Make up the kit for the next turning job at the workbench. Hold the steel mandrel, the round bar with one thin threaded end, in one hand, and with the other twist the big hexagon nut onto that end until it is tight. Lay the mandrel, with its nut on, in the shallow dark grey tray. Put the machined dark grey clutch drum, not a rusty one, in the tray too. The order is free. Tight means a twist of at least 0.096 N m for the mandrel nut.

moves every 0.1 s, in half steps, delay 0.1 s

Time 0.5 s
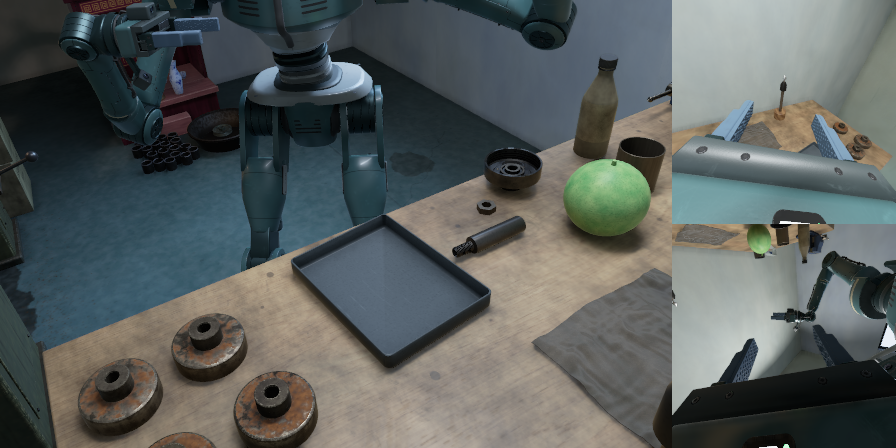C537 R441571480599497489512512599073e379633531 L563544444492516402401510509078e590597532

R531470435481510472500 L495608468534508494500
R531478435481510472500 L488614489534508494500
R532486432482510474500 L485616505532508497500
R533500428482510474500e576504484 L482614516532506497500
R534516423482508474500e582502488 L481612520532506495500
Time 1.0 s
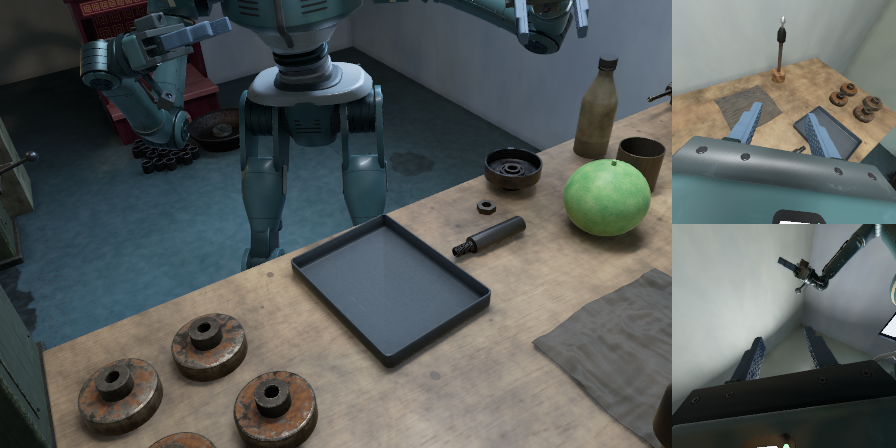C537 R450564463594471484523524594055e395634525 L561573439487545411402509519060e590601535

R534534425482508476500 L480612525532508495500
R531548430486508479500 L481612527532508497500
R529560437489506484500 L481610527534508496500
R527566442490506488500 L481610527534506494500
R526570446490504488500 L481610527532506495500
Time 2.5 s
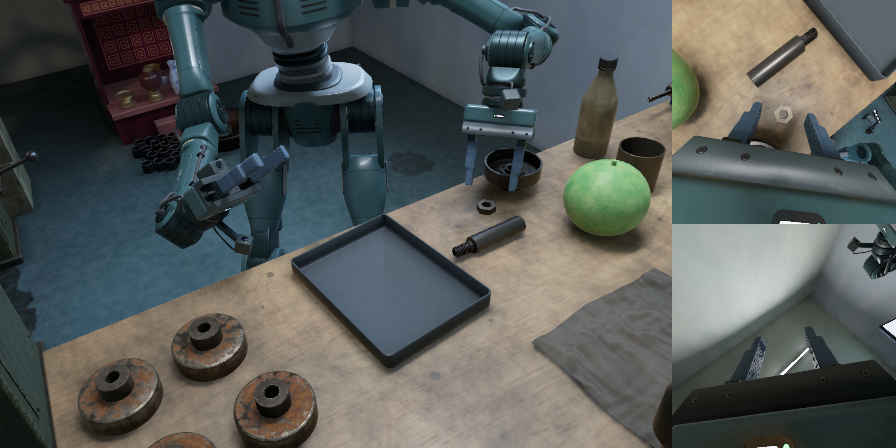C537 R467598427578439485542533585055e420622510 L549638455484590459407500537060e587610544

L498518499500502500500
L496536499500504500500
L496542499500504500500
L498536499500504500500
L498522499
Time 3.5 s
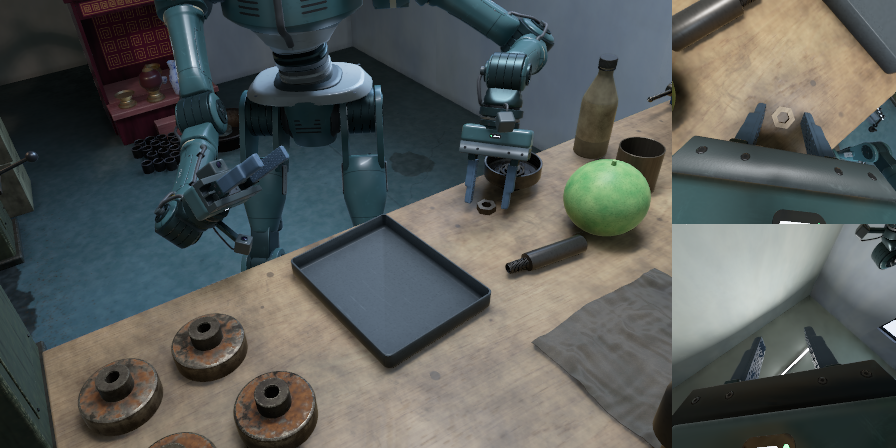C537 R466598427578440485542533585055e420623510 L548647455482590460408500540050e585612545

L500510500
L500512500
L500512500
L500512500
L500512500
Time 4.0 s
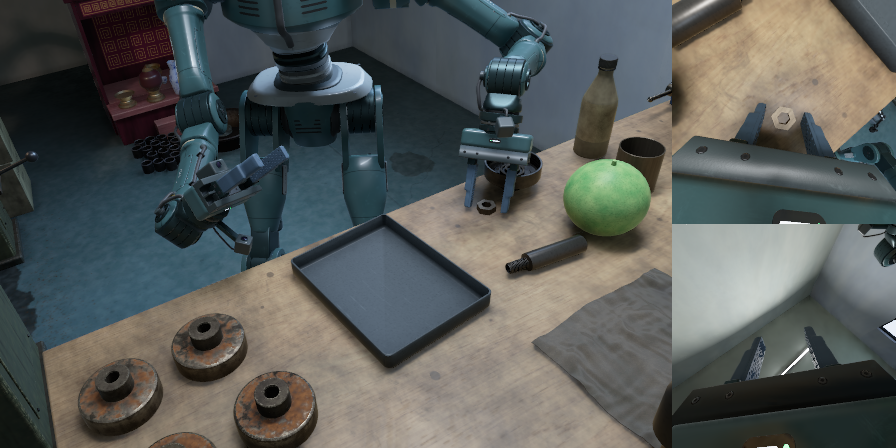C537 R466598427578440485542533585055e420623510 L548649455482590460408500540050e585613545

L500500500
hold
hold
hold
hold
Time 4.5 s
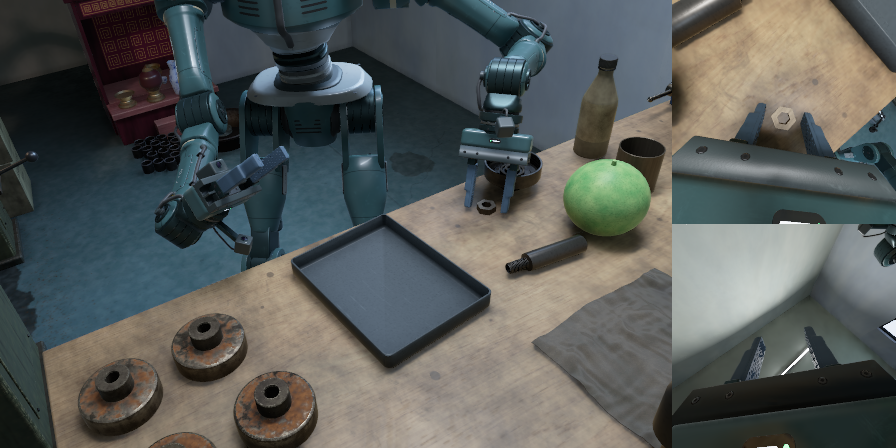C537 R466598427578440485542533585055e420623510 L548649455482590460408500540050e585613545

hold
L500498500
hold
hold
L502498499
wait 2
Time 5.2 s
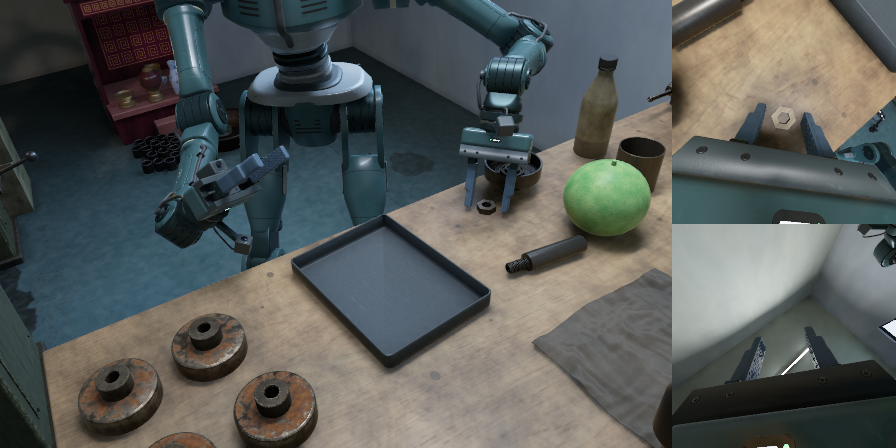C537 R467598427578440485542533585055e420623510 L548649455482590460408500540050e585613545

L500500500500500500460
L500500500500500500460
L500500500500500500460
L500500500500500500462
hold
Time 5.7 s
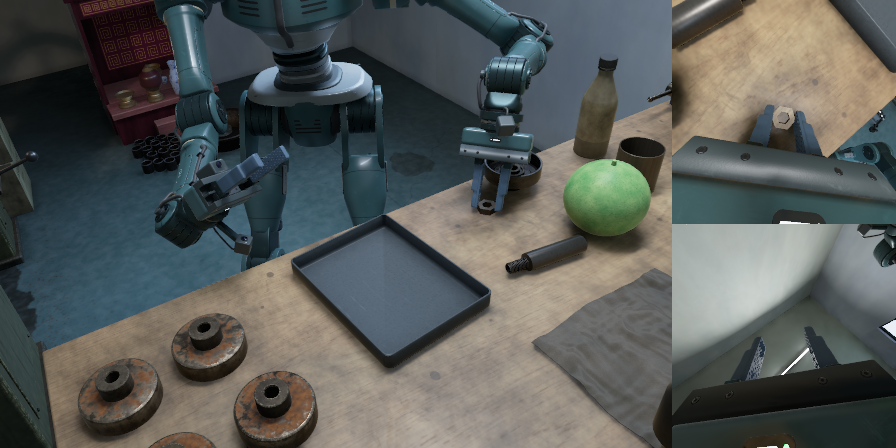C537 R467598427578440485542533585055e420623510 L548649455482590460408500540028e585613545

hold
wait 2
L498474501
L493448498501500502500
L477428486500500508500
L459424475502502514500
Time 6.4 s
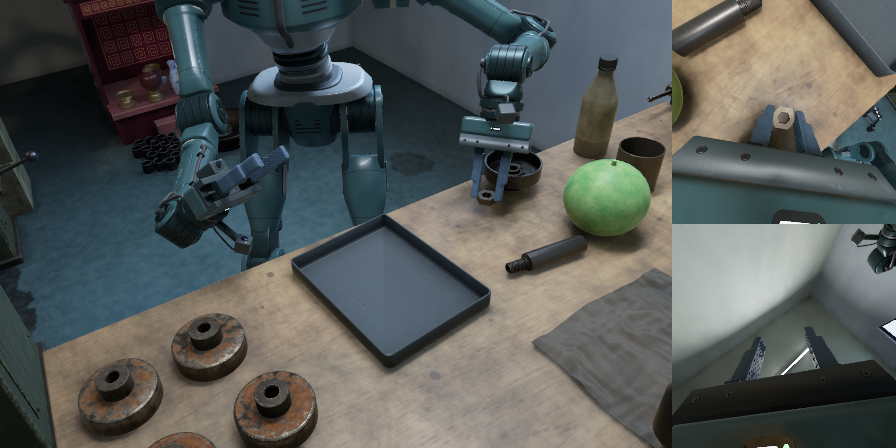C537 R466598427578440485542533585055e420623510 L547642454481590460408499540027e586611544

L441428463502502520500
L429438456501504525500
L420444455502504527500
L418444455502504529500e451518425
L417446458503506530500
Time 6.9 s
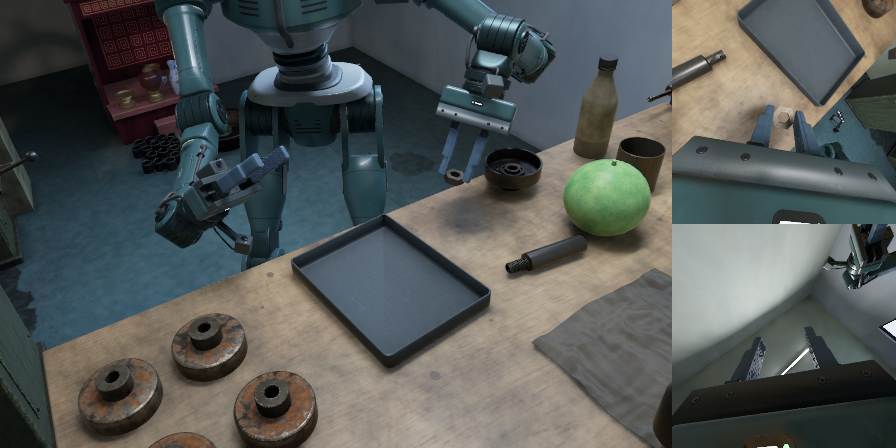C537 R467598427578440485542533585055e420623510 L528623443460584463412477542027e578612523

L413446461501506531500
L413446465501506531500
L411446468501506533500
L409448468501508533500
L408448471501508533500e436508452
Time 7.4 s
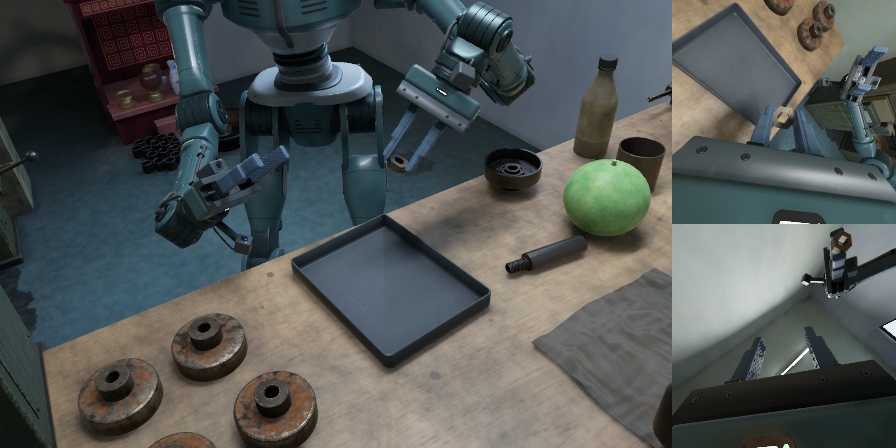C537 R467598427578440485542533585055e420623510 L504609433435569468426453547027e564614507

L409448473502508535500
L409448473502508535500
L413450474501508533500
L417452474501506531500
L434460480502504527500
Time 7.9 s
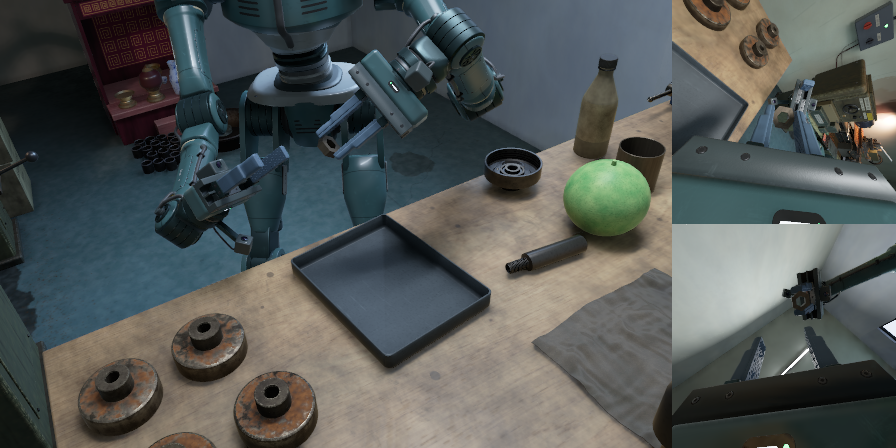C537 R466598427578440485542533585055e420623510 L480595426416547475447432551027e547614497

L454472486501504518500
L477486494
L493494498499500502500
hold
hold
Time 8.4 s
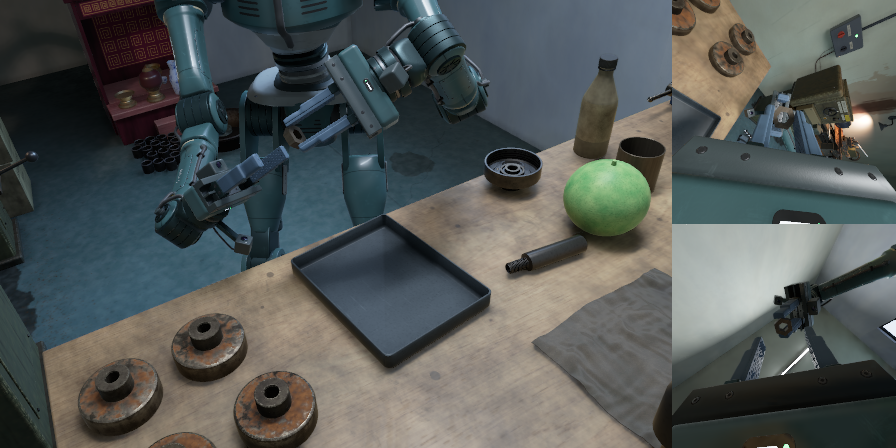C537 R467598427578440485542533585055e420623510 L474591424411540476454428551027e543614494

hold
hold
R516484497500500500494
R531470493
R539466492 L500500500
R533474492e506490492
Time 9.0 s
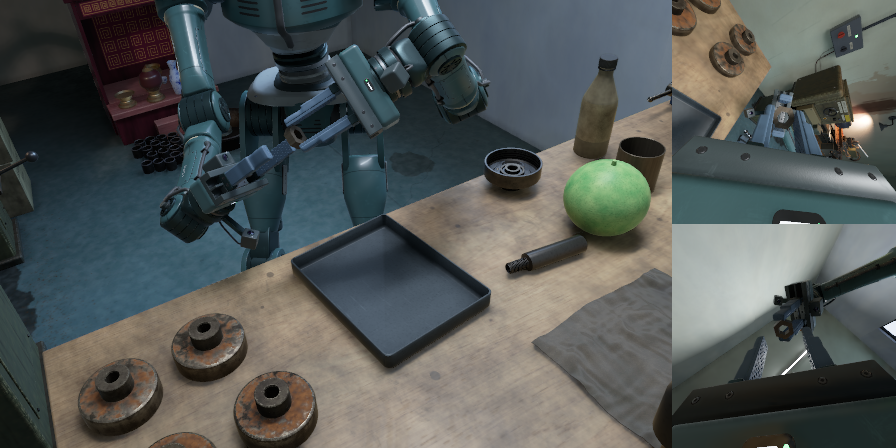C537 R471594426578440485542533585049e422622509 L474591424412540476454428551027e543614494

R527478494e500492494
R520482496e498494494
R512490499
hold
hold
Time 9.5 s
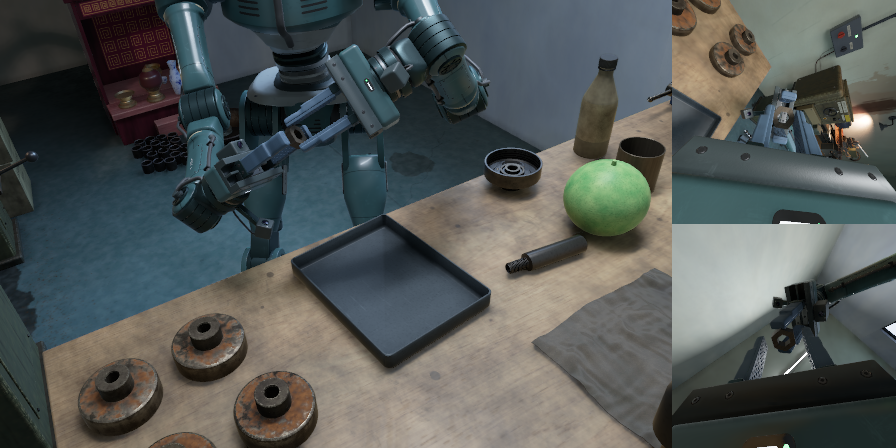C537 R476590425578440485542533585049e423620508 L474591424412540476453428551027e543614494

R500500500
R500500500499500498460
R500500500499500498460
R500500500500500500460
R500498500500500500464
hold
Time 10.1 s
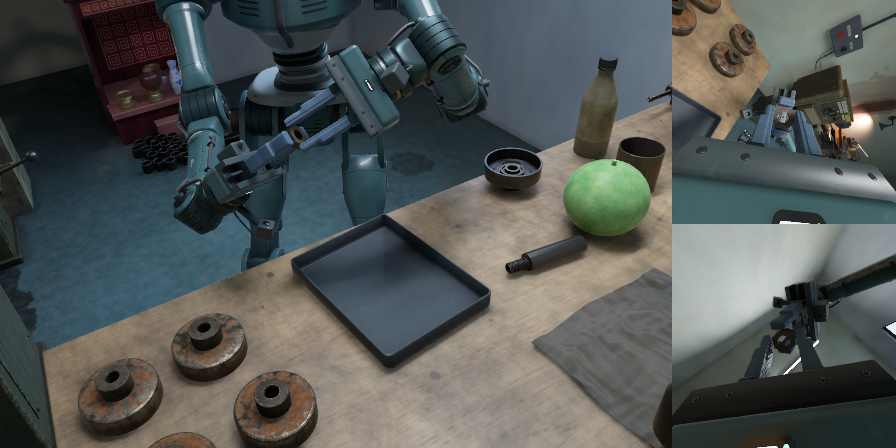C537 R476590425578439485542533585032e423619508 L474591424411540476454428551027e543614495

R500500500
hold
hold
L500500500500500500516
hold
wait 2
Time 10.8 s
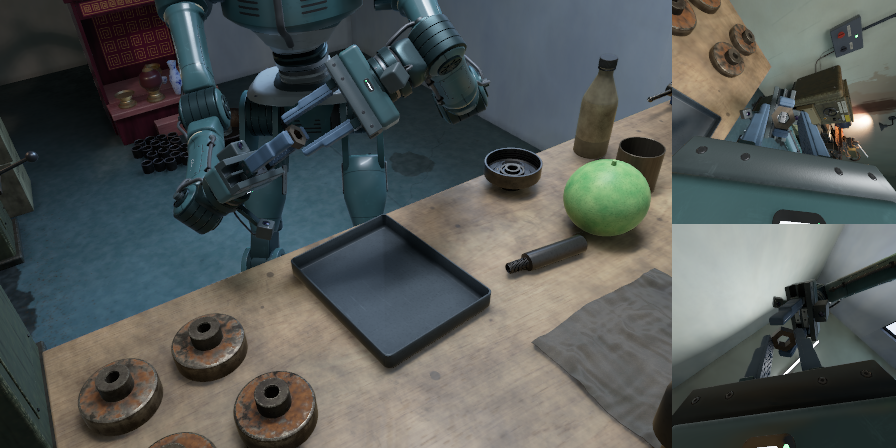C537 R476590425578439485542533585031e423619508 L474591424412540476454428551043e543614495

L512492499500500500507
L536478496e510486493
L562478498498504492516e525478493
L581500507494510481500e544474500
R502504501501498504500 L590524515491512471500e552478507
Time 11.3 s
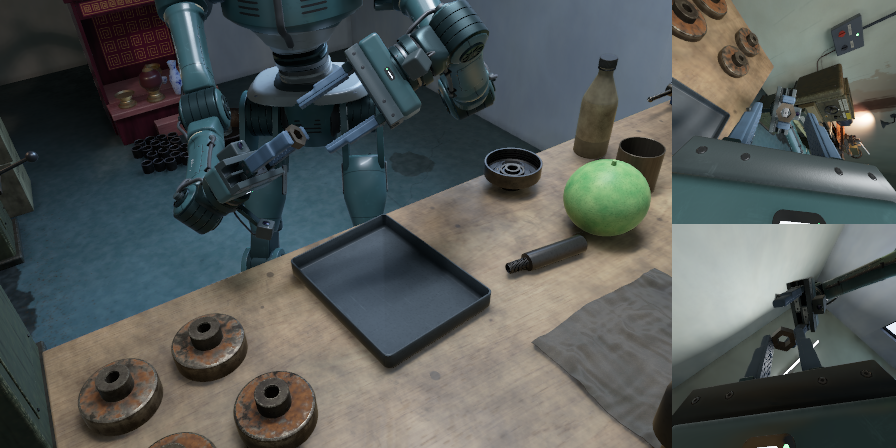C537 R476590425578439485542533585031e423619508 L483588424413543477452430553064e545611494

R506510505503494512500 L589538519490514467500
R506516507504490520500 L583546521490516465500
R507522510505486525500 L581550520492516465500
R508526512509482529500 L580552518492514465500
R510526514509482529500 L577554515490514465500
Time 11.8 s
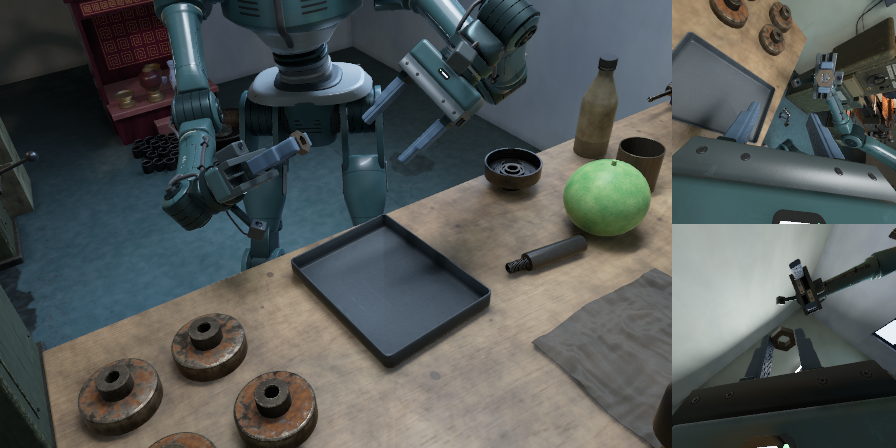C537 R478595427589455491527535590031e418619507 L508601429429568484441454567066e561606499

R510526512507482529500 L574554511490516465500
R508526512507482531500 L574556509490516465500
R506526513507482531500 L573560508490514467500e543482527
R506528515507482531500 L571562508492514467500
R508528514507482529500 L568562505490514465500
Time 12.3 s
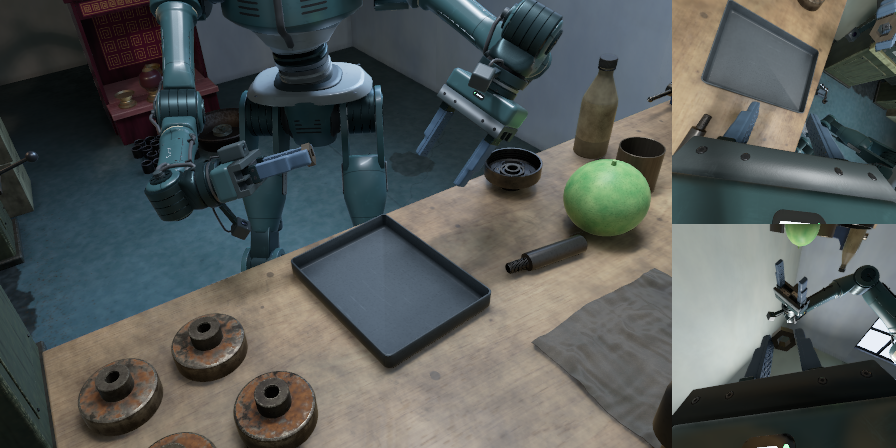C537 R480602431598481505502533594031e412615502 L528616432450585485441479578066e572602505

R506528513509482531500 L566564503490514465500
R504526513509482529500 L565562502490514465500
R504524513506484527500 L565560502490514465500
R503522512505486524500 L557554502491512471500
R502516508506490519500 L542540502494510479500
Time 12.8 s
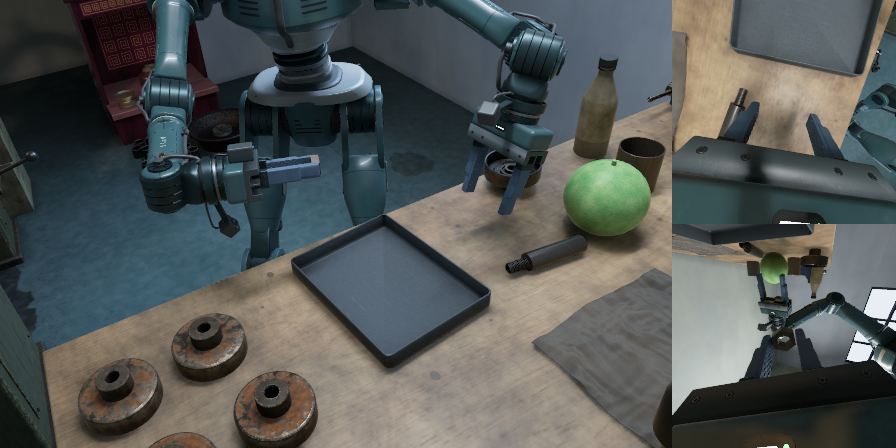C537 R481609434598506519480525595031e410607497 L544632433475595481449504586066e578602512

R502510506504494513500 L525524501496506487500
L510510499
R500502500
hold
L500498500
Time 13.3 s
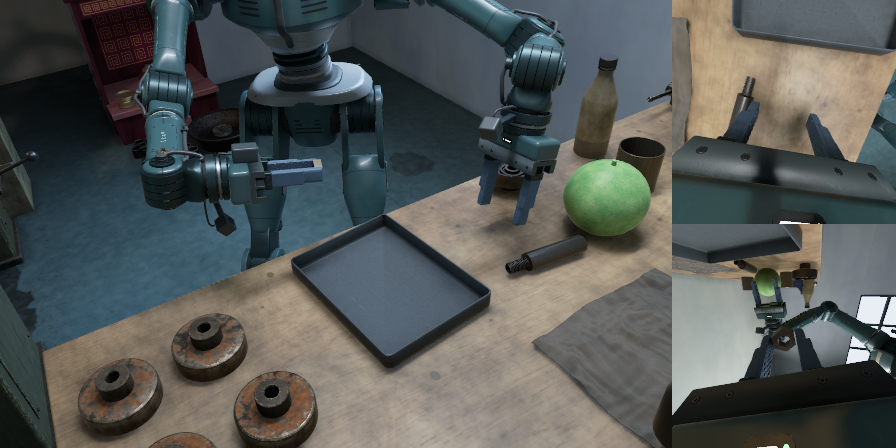C537 R482610435597511522476522595031e410605496 L548635433481596480452508587066e579601513

R500498500
hold
R500498500
hold
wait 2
L509498487504502493500
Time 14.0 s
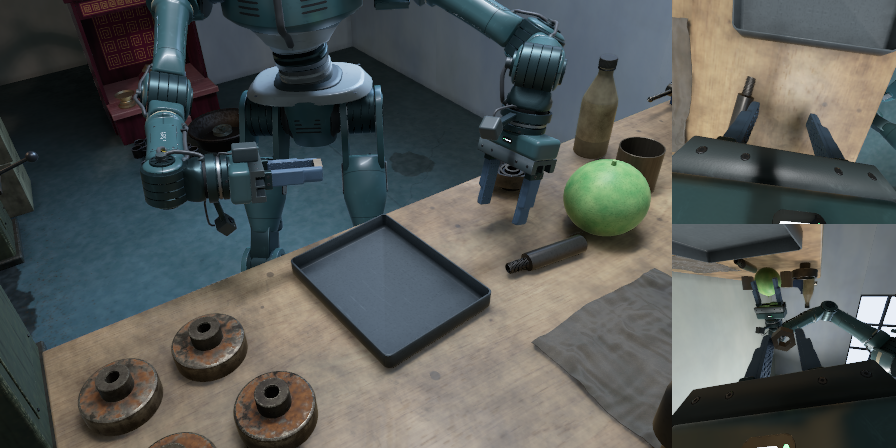C537 R482610435597511522476522595031e410605496 L548635433480596480452508587066e579601513

L521500473506506486500
L532500461508508479500
L544502458512510476500
L551498460511510474500
L551498468511508474500
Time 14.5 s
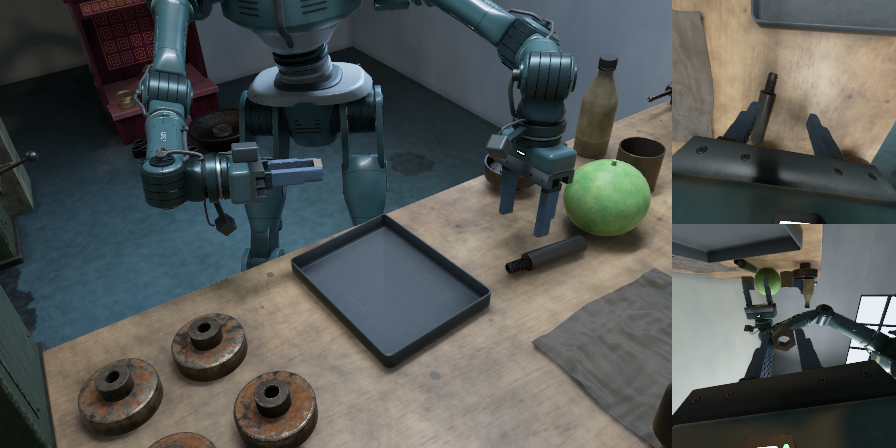C537 R482610435597511522476522595031e410605496 L555635424495599489459508591066e573598504

L544498479508506479500
L534500488504506486500
L519500494502504493500
hold
L500500500
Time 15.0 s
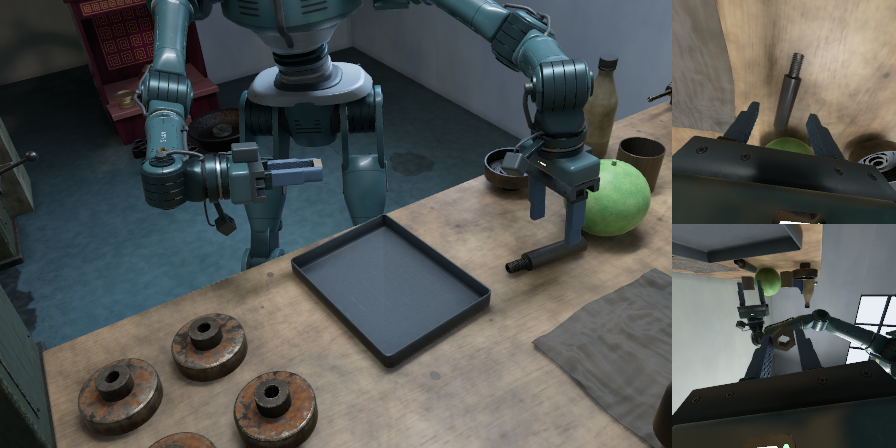C537 R482610435597511522476522595031e410605496 L564635420508599494465509593066e569593497

hold
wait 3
L501502502
hold
hold
hold
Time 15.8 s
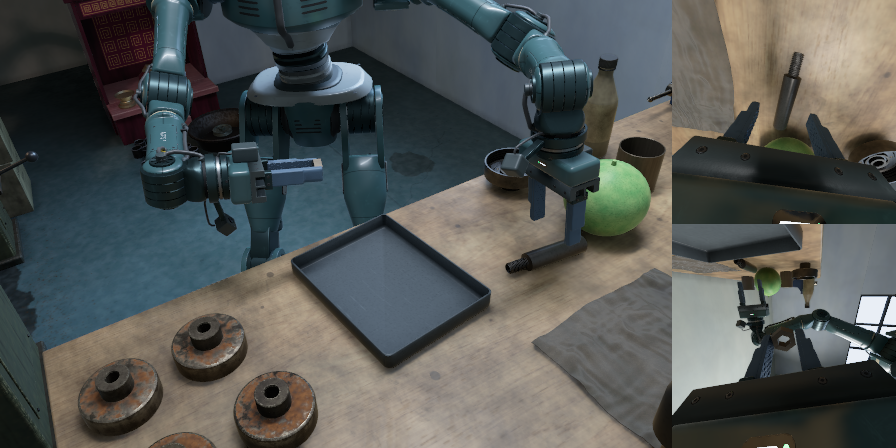C537 R482610435597511522476522595031e410605496 L564635420508599494465509593066e569593497

L500520500500500500482
L500540500500500500478
L500550500
L502546499500498500500
L502540499
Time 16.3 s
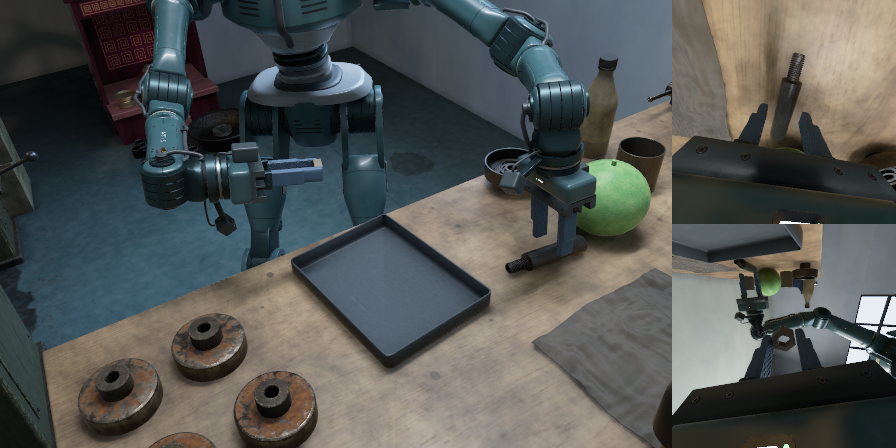C537 R482610435597511522476522595031e410605496 L564644420508599494464509593044e568596498

L502530499
L500516500
hold
hold
L500500500500500500460
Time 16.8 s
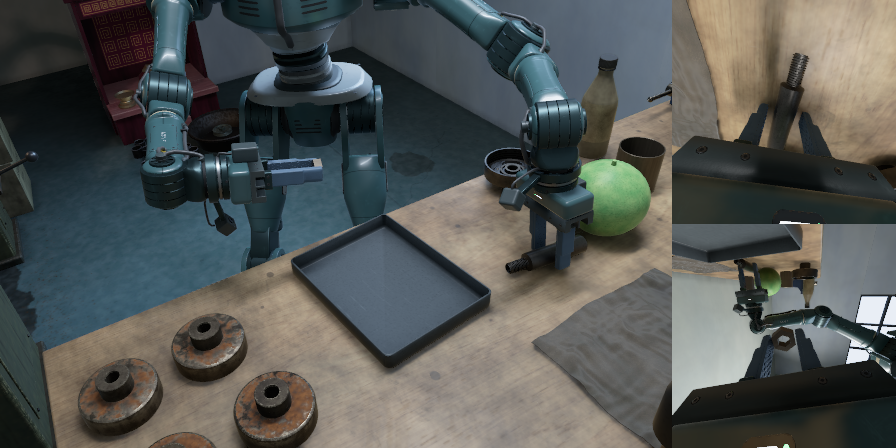C537 R482610435597511522476522595031e410605496 L564648420508599494464509593044e568597498

L500500500500500500460
L500500500500500500461
hold
hold
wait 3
R500500500486498496500 L500472500
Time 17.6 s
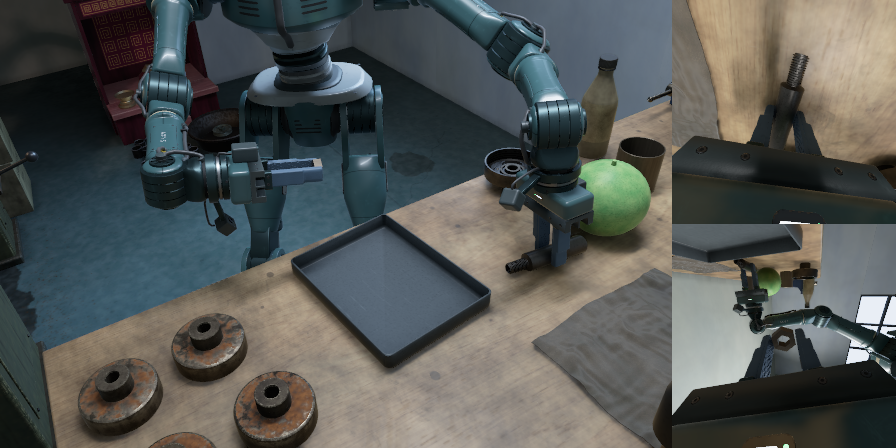C537 R482610435597511522476522595031e410605496 L564648420508599494464509593027e568597498

R500500500471496494500 L494444502498500501500
R500498500462494492500 L473420506494502500500e512488505
R499498502458494492500 L447416518492504500500
R499498502455496490500 L424430525488506501500
R498500501453496489500 L411446531486506502500
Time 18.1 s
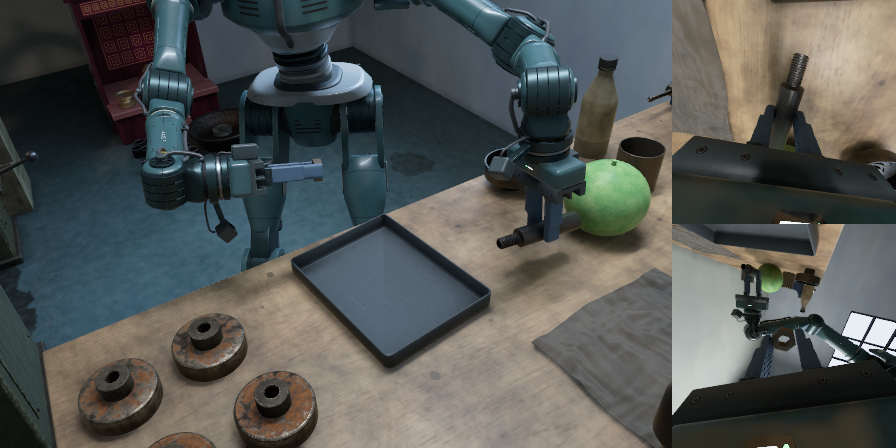C537 R482610435597512522475550583031e411605496 L557633422508599490466513593027e571595500

R500500500451494489500 L404458535486506502500
R500500500451494489500 L404458535486506502500
R500500500451494489500 L404460537484508501500e500500500
R498498501453494489500 L404460541484508501500e501494498
R501498502455494490500 L407462544482508501500e505486496
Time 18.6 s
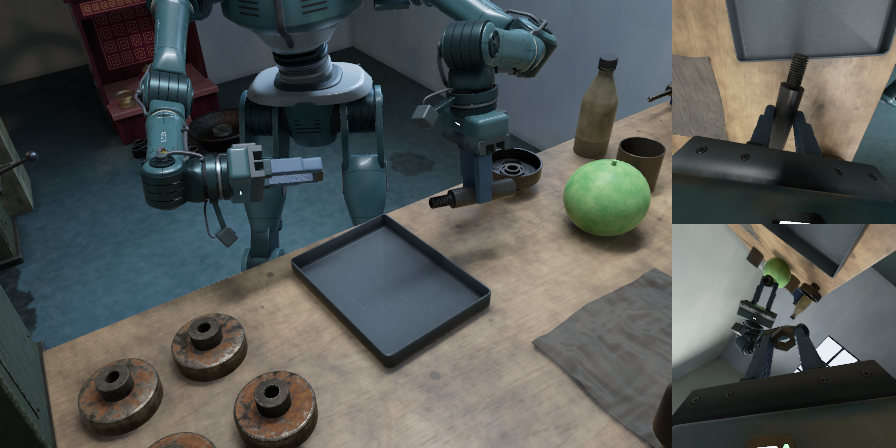C537 R482610434597512522478580556031e411604496 L535624431506597477471524593027e572597502

R501500502458496492500 L416464546482506503500e500488494
R501500502460496491500 L434472538486506502500e496494495
R500500500464496492500 L452480529490504501500e496492493
R500500500480498496500 L474488516e498492494
hold
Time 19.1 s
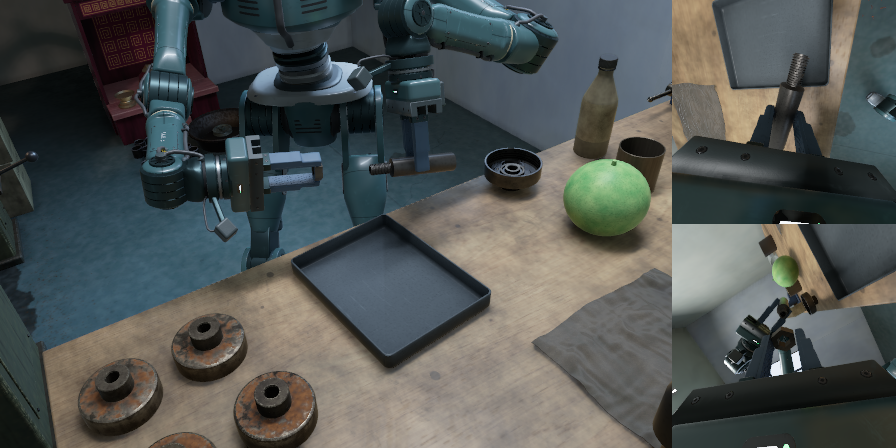C537 R482610435597512522484596521031e411605496 L516617441504593464475536590027e571595500

hold
R500498500500500500500
R502500501
R521502506
R539504511
R548504515 L500496500498500501500
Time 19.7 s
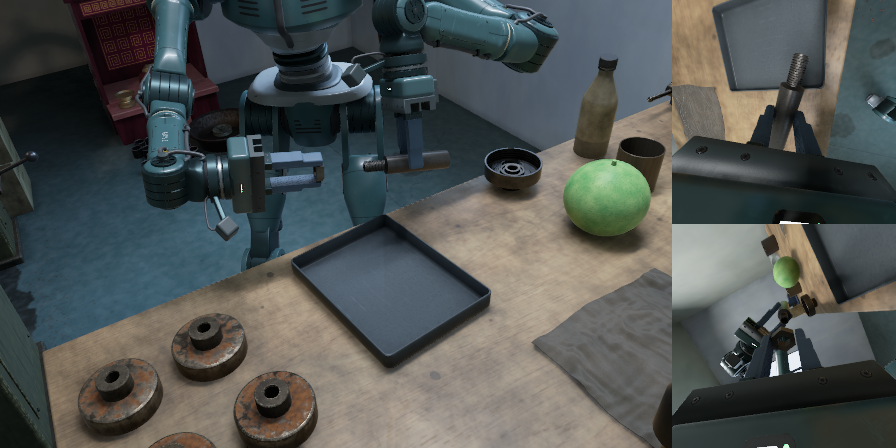C537 R483610435597512522484597518031e412605496 L515617442503593463475536590027e571594500

R546506514499502502500
R539506511
R531502507500500500500
R522502504
R516500504
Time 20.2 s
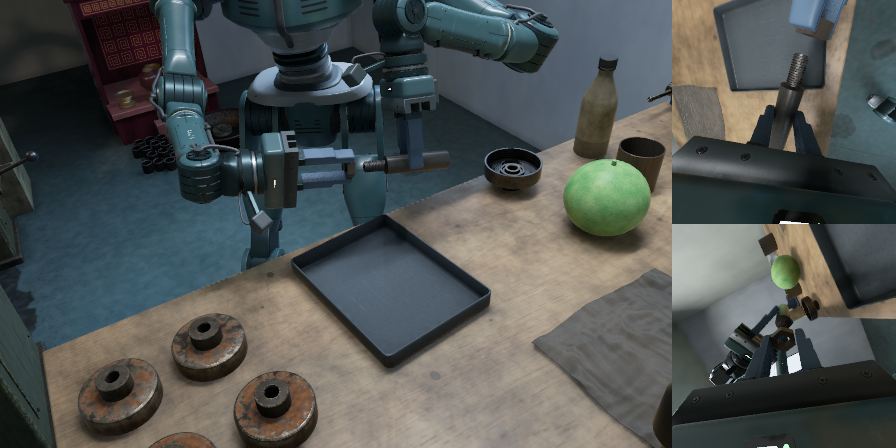C537 R494612438597513521483597518031e417607497 L515617441503593463475537590027e571594500

R509502503
R509500503
hold
hold
hold
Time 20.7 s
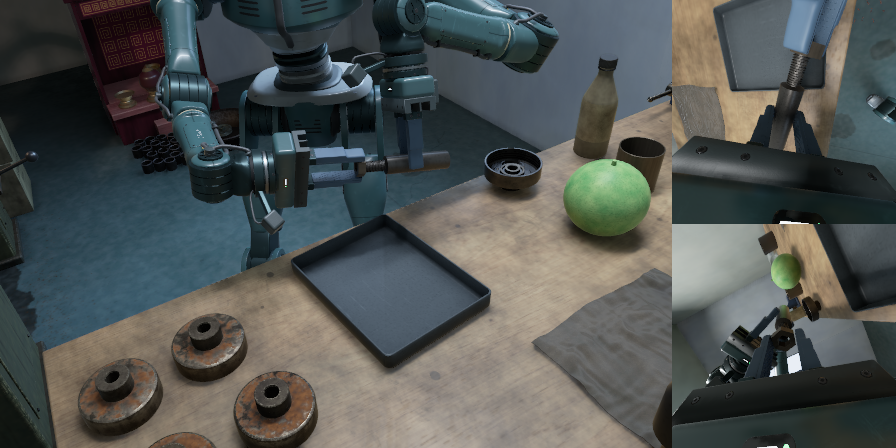C537 R497612438597513521483597518031e418607498 L515617441503593463475537590027e571594500

R502500501
R507500502
hold
R505500503
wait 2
R505500503547506511500
R505500503596512522500
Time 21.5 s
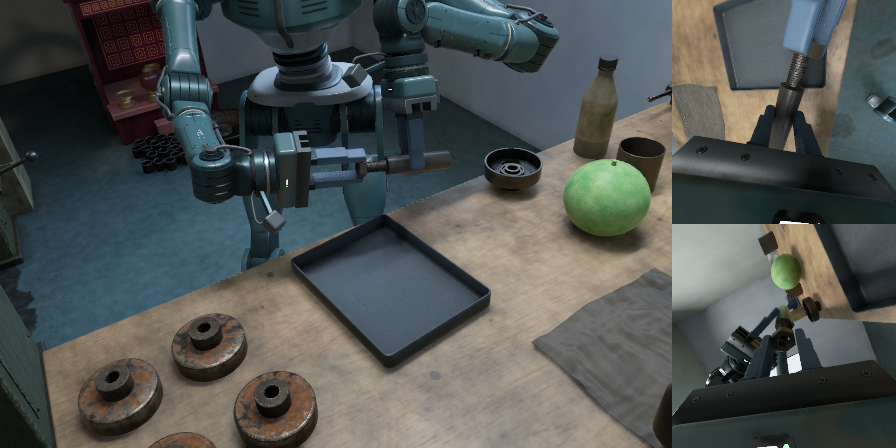C537 R498612438597512521484597518031e419607498 L515617441504593463475537590027e572594500

R503500503618516525500e504504501
R503500503620516525500
R505500503622516524500
R504500501622514524500
R503500503620514525500
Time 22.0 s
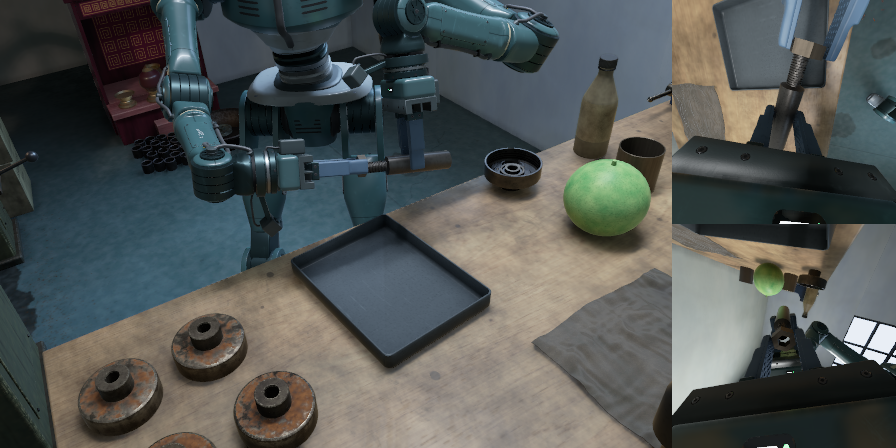C537 R498612438597512521477523595031e419606498 L515617441504593463475537590027e571594500

R503498503621514527500
R505500503621516527500
R505500503621516527500
R504500505622514524500
R503500503622514524500e504500501
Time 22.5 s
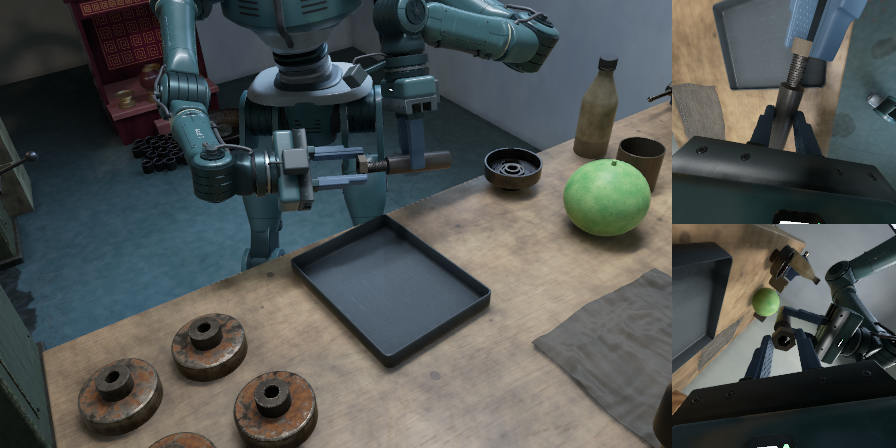C537 R498612438597513521494431572031e417606497 L515617441504593463475537590027e572594500

R505500503620516525500
R505500503621516527500
R505498503622514524500
R505498503622514524500
R506500505620514525500
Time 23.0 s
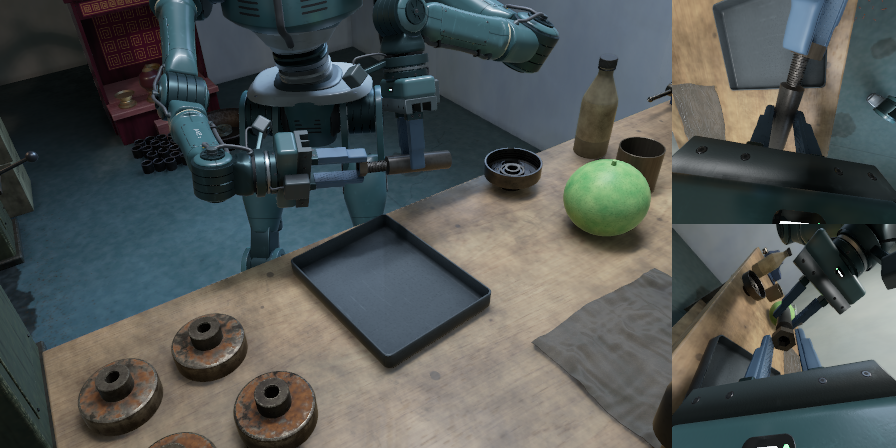C537 R498612438597512521520410460031e417606497 L515617442504593463475537590027e572594500

R506500505620514525500
R506500505622514524500e504500501
R505500503623514526500
R504498505623514526500
R503498503620514525500
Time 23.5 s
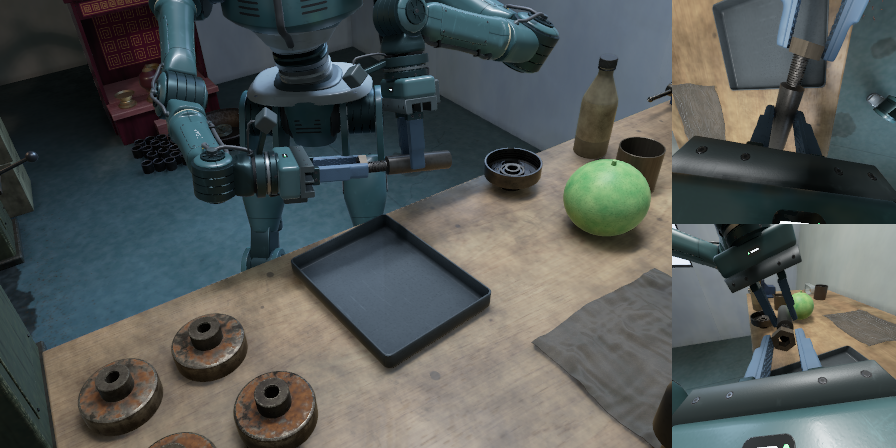C537 R498612438597512521522488403031e416606497 L516617442504593463475537590027e572594500

R501500504620516525500
R501500502620516525500
R499500502622514524500
R501498502616512524500
R501496504580508518500e480482489 L498494501
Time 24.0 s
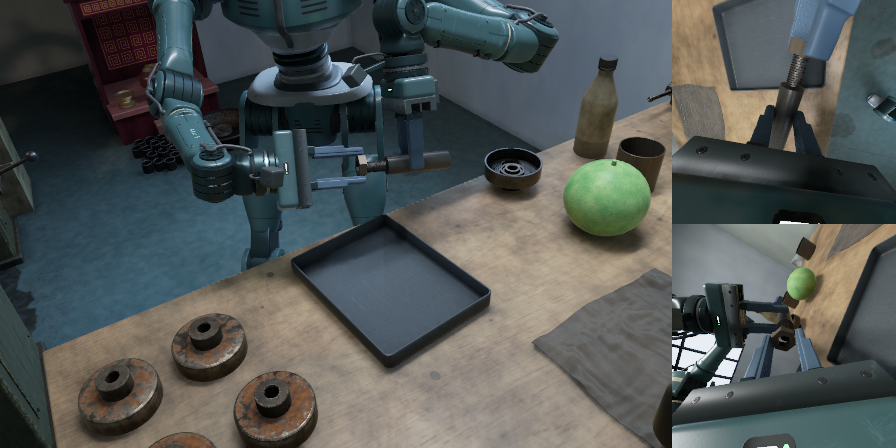C537 R498612438597512521501584445031e414605496 L515617442504593463475536590027e571594500

R503494503545506510500e463466482
R501500502526504505500e460452478
R498500501522502504500e471448479
R500500500523502506500e483452484
R500500500523504506500e489454484
